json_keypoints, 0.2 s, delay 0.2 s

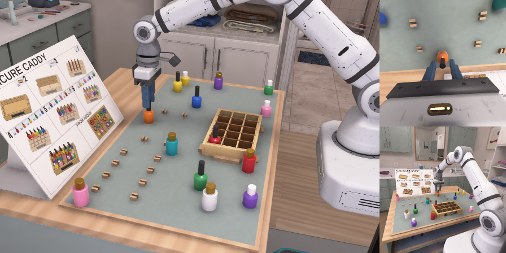R 705 34 84, 0 0 -100, 1 100 0, 35. Base. Camera 336 1026 601, 20 -84 -50, -97 -25 4
{"arm": {"points": [704.8, 33.5, 203.8, 704.4, 6.1, 83.8, 704.8, 60.9, 83.8]}, "base": [0.0, 0.0, 0.000]}

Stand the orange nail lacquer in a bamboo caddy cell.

{"arm": {"points": [705.0, 33.6, 191.8, 704.6, 11.7, 71.8, 705.0, 55.5, 71.9]}}
